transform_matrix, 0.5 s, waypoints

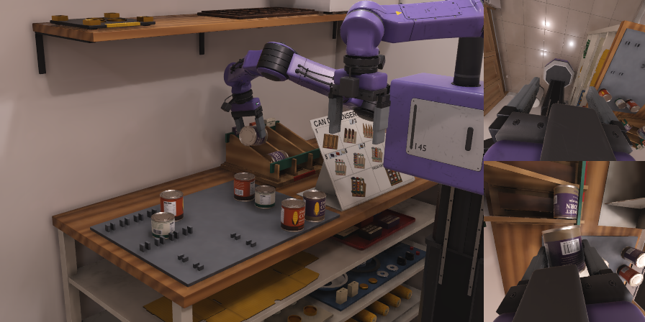R 76 -705 1062, -21 15 -97, -23 95 20, 67. L 489 -17 1288, 0 0 -100, 0 -100 0, 94. Base. Camera 1450 620 1599, -67 -67 -31, -71 70 1
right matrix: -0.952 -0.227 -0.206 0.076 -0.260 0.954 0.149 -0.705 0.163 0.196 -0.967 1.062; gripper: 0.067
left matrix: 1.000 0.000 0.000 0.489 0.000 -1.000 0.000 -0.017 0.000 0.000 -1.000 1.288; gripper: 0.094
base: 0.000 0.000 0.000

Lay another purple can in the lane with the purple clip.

right matrix: -0.936 -0.006 -0.351 -0.013 0.049 0.988 -0.147 -0.773 0.348 -0.155 -0.925 1.051; gripper: 0.057
left matrix: 1.000 0.000 -0.001 0.489 0.000 -1.000 0.000 -0.017 -0.001 0.000 -1.000 1.288
base: 0.000 0.000 0.001
